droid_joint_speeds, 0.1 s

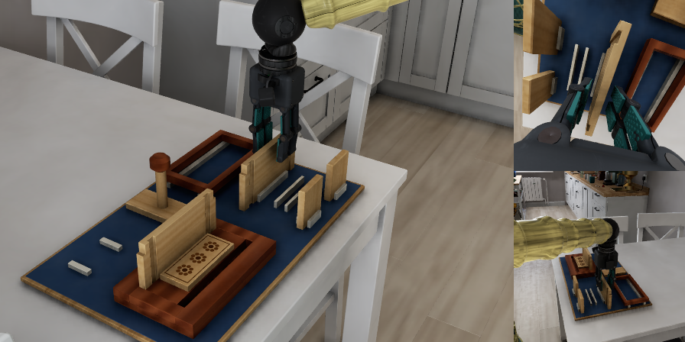R joints 135 57 43 111 -71 -75 -44, 675 -353 840, 0 0 -100, 100 -6 0, 36. Torso joints 436. Camera 201 622 1448, 39 -76 -52, -88 -47 2

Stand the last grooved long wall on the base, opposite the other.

[0.00, 0.00, 0.00, -0.01, 0.00, 0.00, -0.01, 1.00, 0.000]
